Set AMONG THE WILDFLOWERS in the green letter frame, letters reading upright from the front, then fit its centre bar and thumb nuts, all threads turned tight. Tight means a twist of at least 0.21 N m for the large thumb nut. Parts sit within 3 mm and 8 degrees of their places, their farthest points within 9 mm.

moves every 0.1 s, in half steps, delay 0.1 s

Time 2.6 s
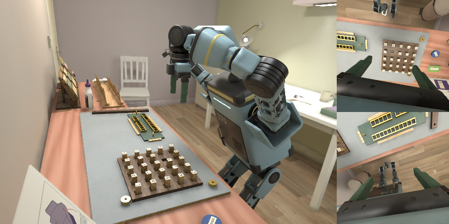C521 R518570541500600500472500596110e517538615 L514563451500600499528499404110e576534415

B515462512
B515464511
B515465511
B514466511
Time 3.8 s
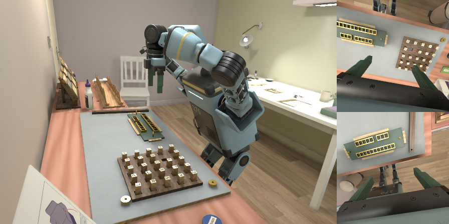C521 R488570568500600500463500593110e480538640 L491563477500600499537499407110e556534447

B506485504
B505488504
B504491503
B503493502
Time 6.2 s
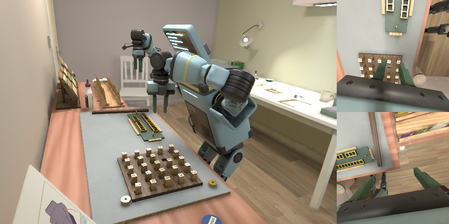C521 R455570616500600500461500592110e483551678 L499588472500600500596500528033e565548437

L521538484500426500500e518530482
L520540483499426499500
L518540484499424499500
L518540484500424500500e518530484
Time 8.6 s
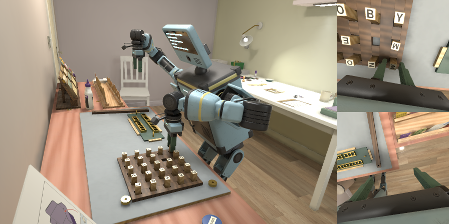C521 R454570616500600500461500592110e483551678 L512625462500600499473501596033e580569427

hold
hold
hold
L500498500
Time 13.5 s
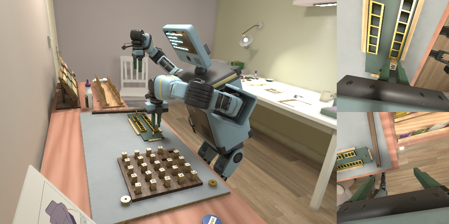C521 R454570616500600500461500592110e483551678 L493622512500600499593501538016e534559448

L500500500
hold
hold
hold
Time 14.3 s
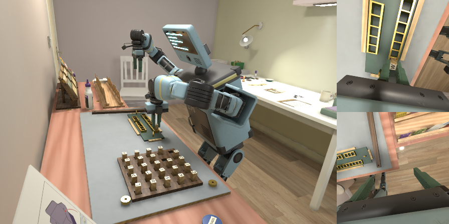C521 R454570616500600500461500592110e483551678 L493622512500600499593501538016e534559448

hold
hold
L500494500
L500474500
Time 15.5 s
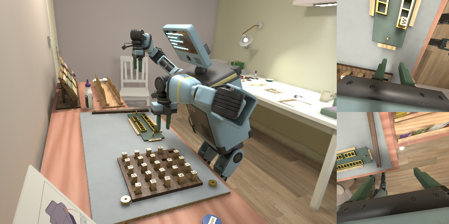C521 R454570617500600500461500592110e483551678 L503614485499600500593501538033e557561434

L537502404
L537502404499500499500
L538502405e576528486
L538502405e578524490
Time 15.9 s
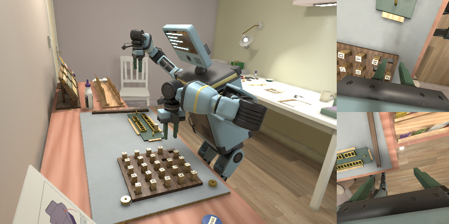C521 R454570616500600500461500592110e483551678 L512614464500600499593500538033e575569427

L537500404
L537500404
L538504405
L537506409
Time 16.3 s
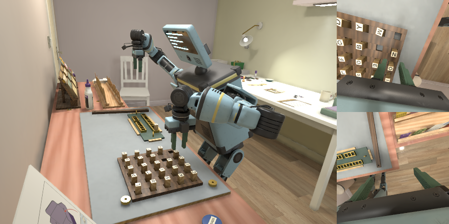C521 R454570616500600500461500592110e483551678 L520615443500600499593500538033e591575426

L532508419
L523510441
L514512463
L504508484
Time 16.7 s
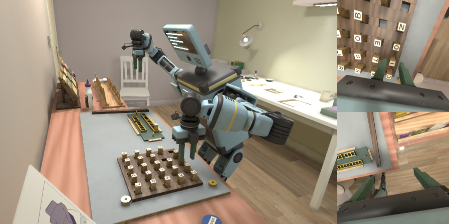C521 R454570616500600500461500592110e483551678 L526617428501600499592500538033e600580426

hold
hold
L500500500
L500506500
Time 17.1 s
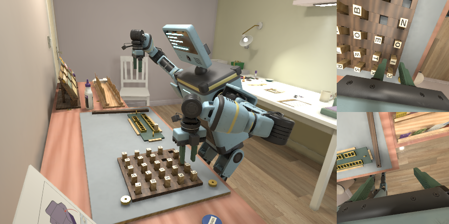C521 R454570617500600500461500592110e483551678 L526617426501600499592500538033e600580426

L501520499
L503532500
L503532500
L500524500
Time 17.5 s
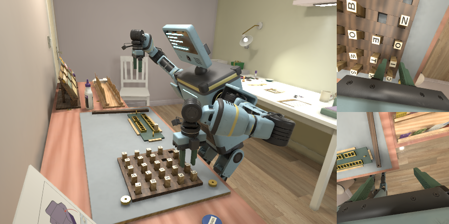C521 R454570616500600500461500592110e483551678 L527622426501600499592500538033e601582426

L500512500
L500504500
hold
L500500500499500501467
hold
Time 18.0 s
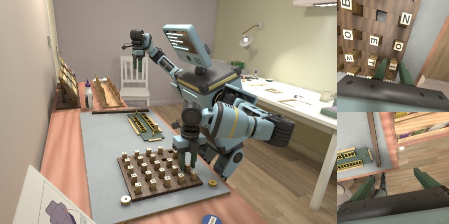C521 R454570616500600500461500592110e483551678 L527624426501600499593500538033e602582426

hold
hold
L500494500
L500476500
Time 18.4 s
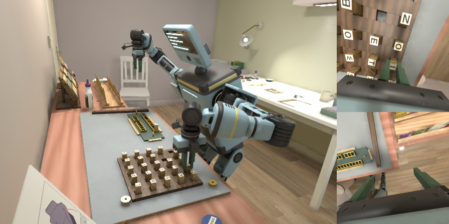C521 R454570616500600500461500592110e483551678 L527624426500600498593501538016e602582426

L499454501
L496430507
L492416520e477470500
L484416541501500499500e469460500
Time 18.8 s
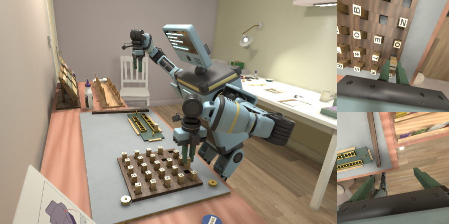C521 R454570616500600500461500592110e483551678 L527617427500600498592501538016e600580426

L476432564
L468462583
L460484596
L459496598
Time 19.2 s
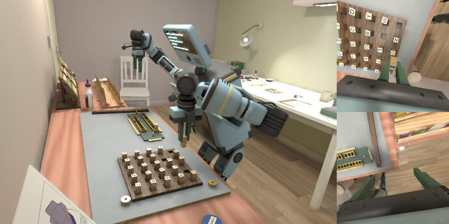C521 R454570617500600500461500592110e483551678 L521601440500600498592500538016e592572426

L460496599e442466507
L460496599e435458514
L460496599e432460517
L460498599e428464521
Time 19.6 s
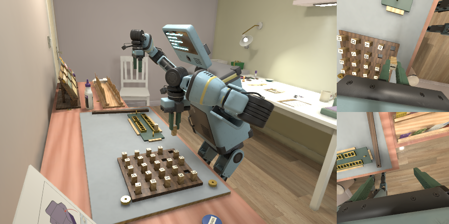C521 R454570616500600500461500592110e483551678 L513600461500600498592500538016e578564428

L460498599e424464528
L460496599e419464535
L460494599e421466540
L460496599e422466547
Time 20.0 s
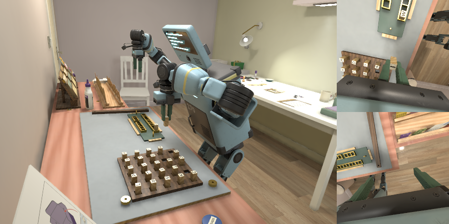C521 R454570616500600500461500592110e483551678 L504599483500600498593501538016e561556434

L460498596e424468554
L460498596
L463508593
L469534579
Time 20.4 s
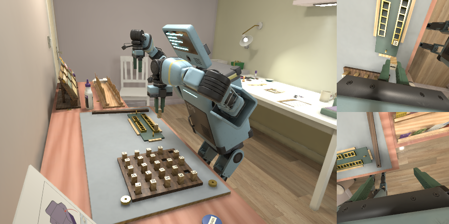C521 R454570616500600500461500592110e483551678 L496598505500600499593501538016e544549446

L477552557
L489556525
L497548506e489516500
L501540499e499508496
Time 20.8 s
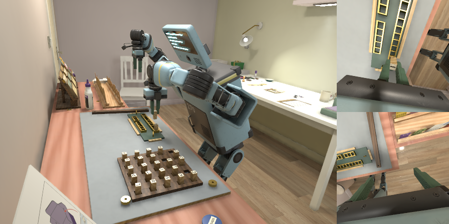C521 R454570617500600500461500592110e483551678 L490608517500600499593500538016e533551454

L501534499e496510499
L500528500e493514499
L500524500
L499514499
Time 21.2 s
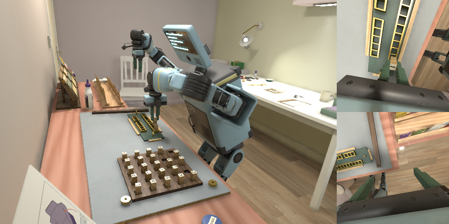C521 R454570617500600500461500592110e483551678 L491615517500600499593500538016e531554453

hold
hold
L500510500
L500522500
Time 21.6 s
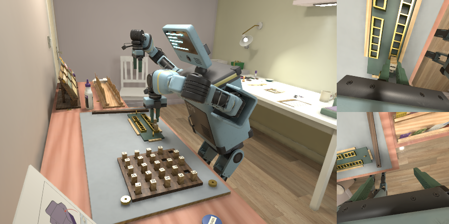C521 R454570616500600500461500592110e483551678 L490617517500600499593501538016e531555453

L500524500
L500518500499500501517
L501512499
hold
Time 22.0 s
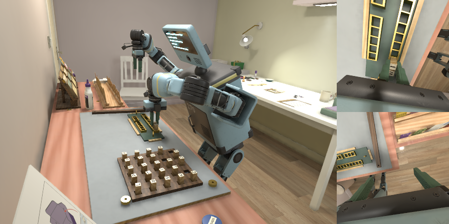C521 R454570616500600500461500592110e483551678 L490621517499600499593501538017e530557453

L500500500
L500496500
L499476499
L499458490
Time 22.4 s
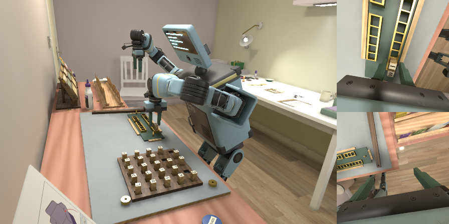C521 R454570616500600500461500592110e483551678 L491622517499600499593501538033e530557453

L499460456
L497472418
L496486397501502499500e561510448
L494498390
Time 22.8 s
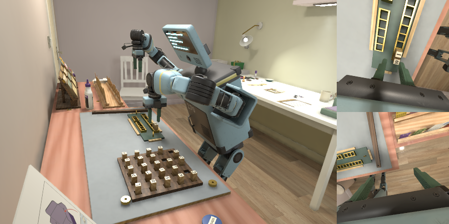C521 R454570617500600500461500592110e483551678 L490614508499600499593501538033e537556447

L494500390500502500500
L494502393
L494502393500504500500
L494502393500506500500e547518473
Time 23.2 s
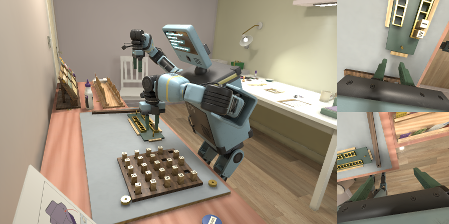C521 R454570617500600500461500592110e483551678 L489614484499600500593501536033e549561437

L496500391e541514479
L494500393499504501500e534514483
L494500393497506500500e527512487
L496502391499506499500e518514490
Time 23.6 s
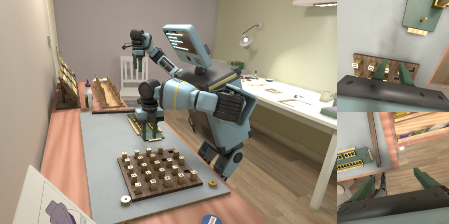C521 R454570616500600500461500592110e483551678 L488614460499600500594501533033e559565432

L494500390500504500500e517512492
L496502391500504500500
L494502393499506501500
L494502393
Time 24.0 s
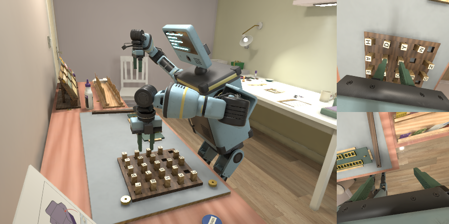C521 R454570616500600500461500592110e483551678 L487614436500600500596500529033e562567430

L494500393497504500500
L494502393
L493504397499502501500
L493506405499502501500
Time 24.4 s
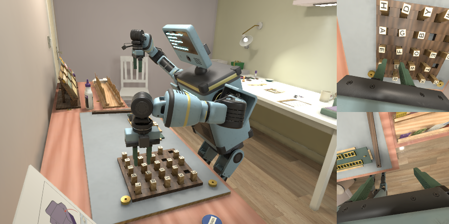C521 R454570616500600500461500592110e483551678 L485615412501600500596499527033e559570431

L494510426
L496514453497502500500
L497508477
hold
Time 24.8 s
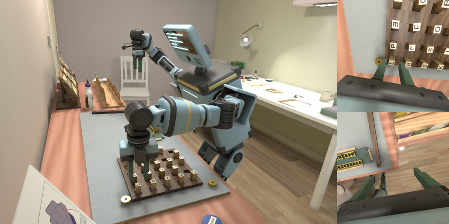C521 R454570616500600500461500592110e483551678 L485617396501600500597500525033e551572433

hold
hold
L497518500
L499534499
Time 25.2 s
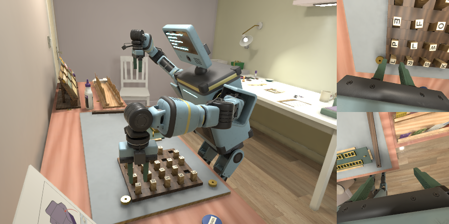C521 R454570617500600500461500592110e483551678 L485617395500600499597500525033e551572433

L500536500
L500528500e503504497
L500514500
hold
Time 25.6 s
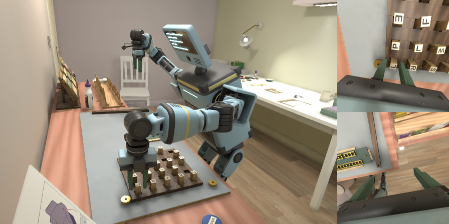C521 R454570616500600500461500592110e483551678 L484624395501600499597500525033e551574433

hold
L500502500501500499467
hold
L500500500
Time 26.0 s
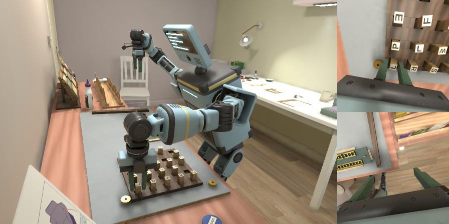C521 R454570616500600500461500592110e483551678 L484625395501600500597499525019e551574433

hold
L500488500
L500470500
L499444504
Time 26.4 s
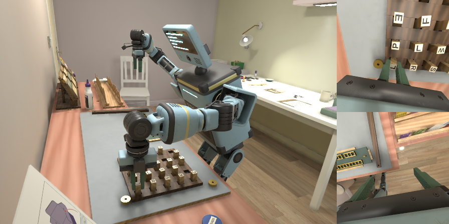C521 R454570616500600500461500592110e483551678 L484624395501600500597499525016e551574433

L500418511
L501410530
L501422558
L503446582
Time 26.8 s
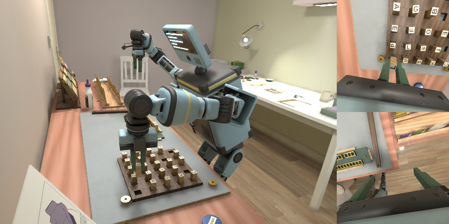C521 R454570617500600500461500592110e483551678 L484606400501600499597499525016e550567435

L506474599501498499500
L504492609
L501498612503496500500e525492494
L503498610e516488499
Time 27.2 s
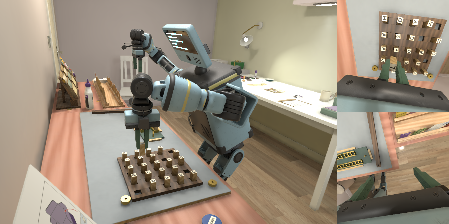C521 R454570616500600500461500592110e483551678 L485600422501600499596500526016e558564433

L503498610501496499500e508486503
L501498612501496501500
L501498612501496501500
L501498612501494499500
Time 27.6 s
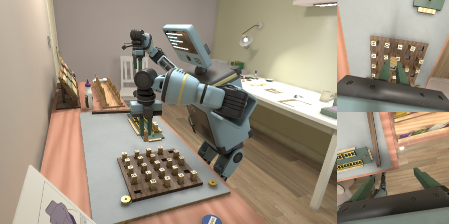C521 R454570616500600500461500592110e483551678 L486600443500600499596500529016e560561433

L501498612501494499500
L501498612503496500500
L503498610503496500500e467476524
L503496610500496500500e465470530
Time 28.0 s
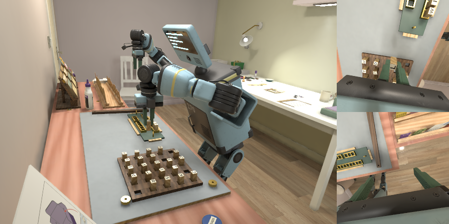C521 R454570616500600500461500592110e483551678 L487599470500600499594500533016e555558436

L503496610500496500500e460470534
L503496610501496501500
L503496610501496501500
L501498609
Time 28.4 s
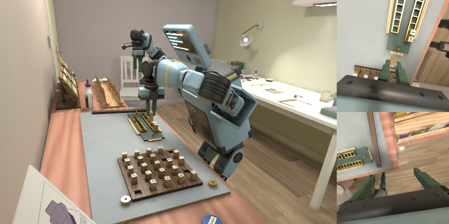C521 R454570617500600500461500592110e483551678 L487598491499600499594501535016e546551443

L503498610501498499500
L503512602e453478555
L503536588500498500500
L501552561
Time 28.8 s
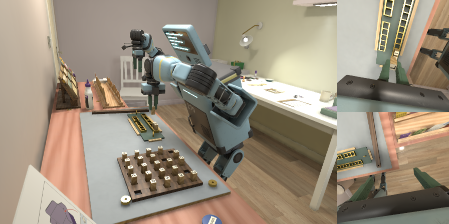C521 R454570617500600500461500592110e483551678 L488600517500600499593501537016e535546455

L500556525
L500550503
L500540497
L500532500
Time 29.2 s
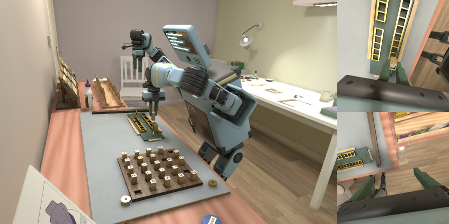C521 R454570616500600500461500592110e483551678 L488611522500600499593501538016e529549459

L500530500
L500522500
L500512500
hold
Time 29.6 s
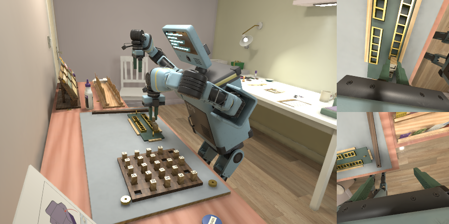C521 R454570617500600500461500592110e483551678 L488617522499600499593501537016e528552458

L500500500
hold
L500506500
L501516499
L501524499
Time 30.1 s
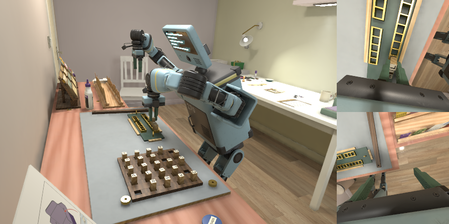C521 R454570617500600500461500592110e483551678 L488618523500600499593501537016e528553458

L499522499e497504500
L500516500500500500517
hold
hold
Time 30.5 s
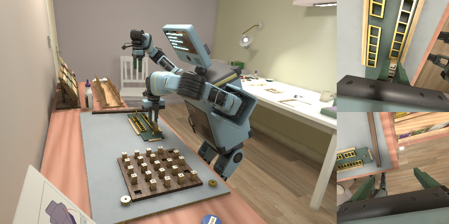C521 R454570616500600500461500592110e483551678 L488622522500600499593501538026e527554458

hold
L499488499
L499470499
L497462480
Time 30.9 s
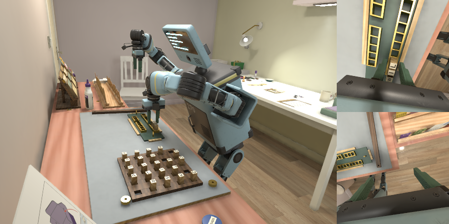C521 R454570616500600500461500592110e483551678 L488620522500600499593501537033e527554458

L493464448
L489476421
L486490407500502500500
L484500402500504500500e545514455
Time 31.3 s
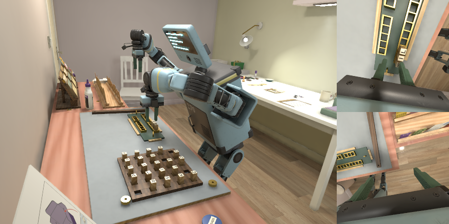C521 R454570616500600500461500592110e483551678 L486614510499600499593501537033e533553452

L484502402500506500500
L486502404500508500500
L487504402500508500500
L486502401500508500500
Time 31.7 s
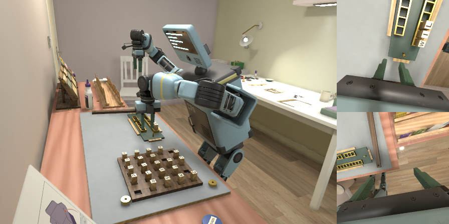C521 R454570617500600500461500592110e483551678 L483614488500600500595500533033e543557442

L484502402500508500500
L486502404497508500500e525510483
L486502404497506500500e521506487
L486504407499506501500
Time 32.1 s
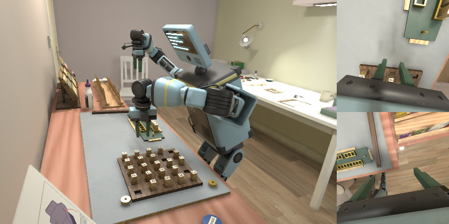C521 R454570616500600500461500592110e483551678 L480615467500600499596500527033e549562437

L486508409500504500500
L487510425500504500500
L491514449
L496510473
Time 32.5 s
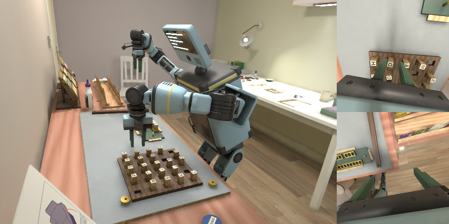C521 R454570616500600500461500592110e483551678 L477617449500600500597500524033e552565435

L499506490
hold
L500500500
hold
L500508500
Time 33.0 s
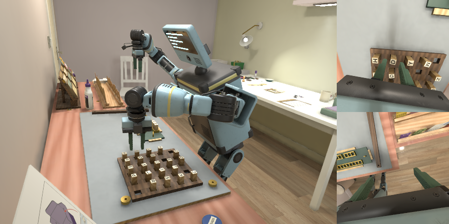C521 R454570616500600500461500592110e483551678 L477618447500600500597500524033e552566434

L500524500
L500532500
L500528500
L500520500
